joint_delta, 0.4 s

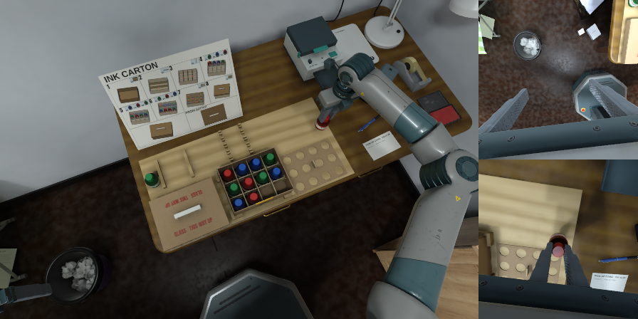R joints 85 66 -82 78 -93 93 19, 614 -580 119, 0 0 -100, -11 -99 0, 24. L joints 107 65 -81 112 106 -109 50, 498 391 300, 0 0 -100, 0 -100 0, 128. Torso joints 594. Base. Camera 358 -89 993, 28 -16 -95, -48 -88 1

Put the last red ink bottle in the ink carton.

R534511524637525561627477 B500500500
